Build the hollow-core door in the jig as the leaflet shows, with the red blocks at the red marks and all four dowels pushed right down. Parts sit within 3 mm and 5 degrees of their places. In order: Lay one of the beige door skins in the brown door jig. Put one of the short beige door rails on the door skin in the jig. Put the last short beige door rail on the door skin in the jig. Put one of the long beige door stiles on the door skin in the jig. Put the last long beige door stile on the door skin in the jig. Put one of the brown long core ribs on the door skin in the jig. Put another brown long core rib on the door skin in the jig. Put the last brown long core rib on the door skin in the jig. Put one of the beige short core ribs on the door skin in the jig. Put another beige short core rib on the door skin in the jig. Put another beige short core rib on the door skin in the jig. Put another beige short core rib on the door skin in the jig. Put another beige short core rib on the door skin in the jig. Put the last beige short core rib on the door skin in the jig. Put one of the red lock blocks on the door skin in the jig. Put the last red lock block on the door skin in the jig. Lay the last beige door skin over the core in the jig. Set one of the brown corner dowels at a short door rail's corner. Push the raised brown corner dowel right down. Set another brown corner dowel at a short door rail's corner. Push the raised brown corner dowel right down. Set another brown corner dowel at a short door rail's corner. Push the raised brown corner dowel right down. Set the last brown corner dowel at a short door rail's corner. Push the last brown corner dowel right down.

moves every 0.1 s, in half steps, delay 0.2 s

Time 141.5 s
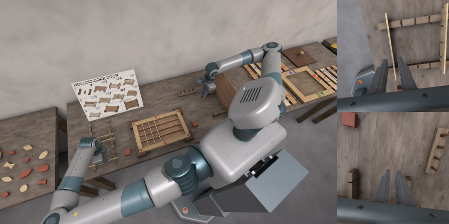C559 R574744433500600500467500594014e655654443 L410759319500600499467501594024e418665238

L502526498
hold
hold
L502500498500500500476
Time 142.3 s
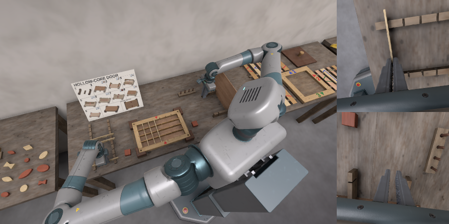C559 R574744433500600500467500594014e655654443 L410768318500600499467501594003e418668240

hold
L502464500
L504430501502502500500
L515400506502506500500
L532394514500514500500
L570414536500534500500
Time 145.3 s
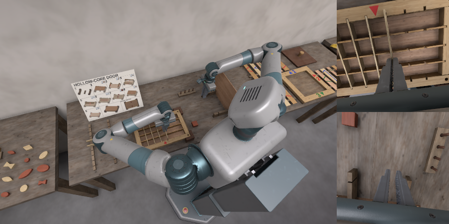C559 R574744433500600500467500594014e655654443 L502755368500600500594500533003e430692323

hold
L499498496
hold
L499498496
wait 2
L501502496
L501508496
L501514496
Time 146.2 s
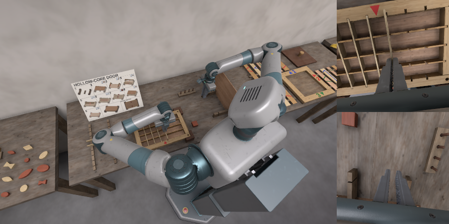C559 R574744433500600500467500594014e655654443 L501755368500600500594500533003e430692322

L499520496
L498522498
L498524498
L500526498
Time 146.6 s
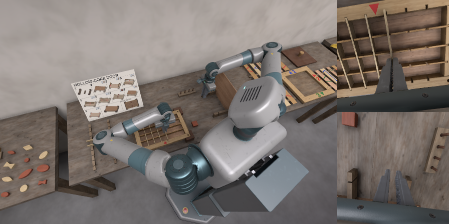C559 R574744433500600500467500594014e655654443 L501758367500600500594500533003e430694322

L500526498
L501522496
hold
L499508496
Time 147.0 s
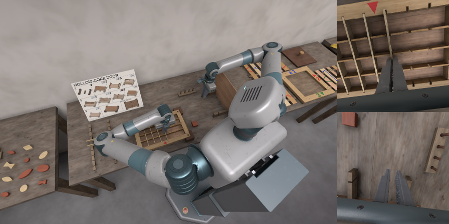C559 R574744433500600500467500594014e655654443 L502762367500600501594500533003e431696321

hold
hold
hold
L499504496502500500511
hold
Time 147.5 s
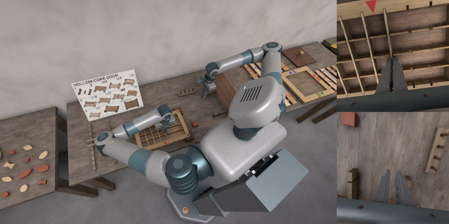C559 R574744433500600500467500594014e655654443 L502762367500600500595500533003e431696321

L498502498
hold
L500480498
L500448498
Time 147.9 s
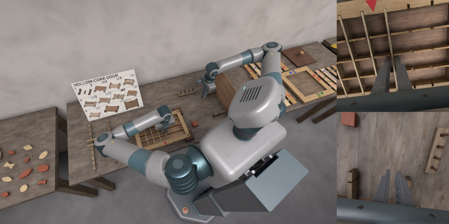C559 R574744433500600500467500594014e655654443 L501763367500600500595500533014e431696320

L480424495500492500510
L447416491500476500500
L405430483500458500500
L370450477500444500500e439446397
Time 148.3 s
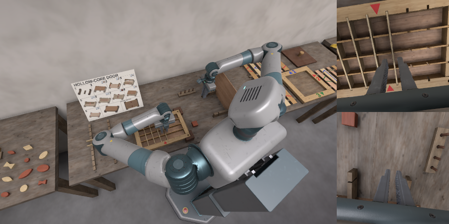C559 R574744433500600500467500594014e655654443 L499754367500600500593500536024e428691320

L350468472500434500500e440450377
L340478473500430500500
L339484470500428500500
L336486472500428500500
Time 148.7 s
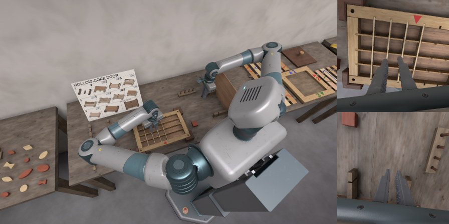C559 R574744433500600500467500594014e655654443 L477747364500600500576499564024e418683302

L337490470500428502500
L334492472500428502500
L336494472500428502500
L336498472500428502500e492470424
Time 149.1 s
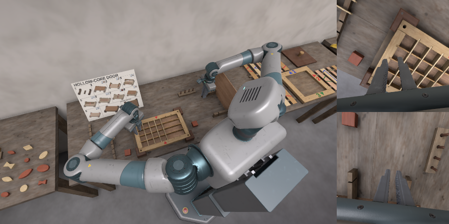C559 R574744433500600500467500594014e655654443 L455746360500600500550500587024e414679287

L336500472500428502500
L336502472500428502500
L338504472500428502500
L340504473500430502500
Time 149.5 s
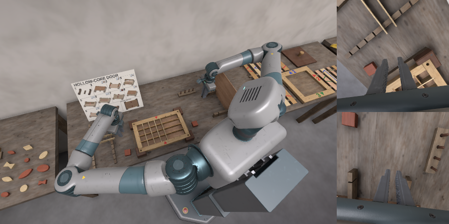C559 R574744433500600500467500594014e655654443 L425746356500600500507500600024e413674272

L364512476502440502500
L400520481502454502500
L439524486500472502500
hold
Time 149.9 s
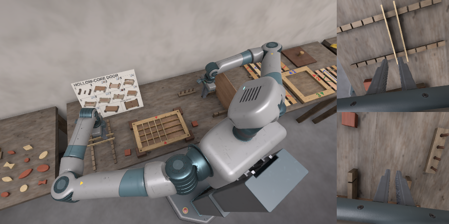C559 R574744433500600500467500594014e655654443 L404747353501600500476500597024e413673269

L488506498
hold
hold
hold
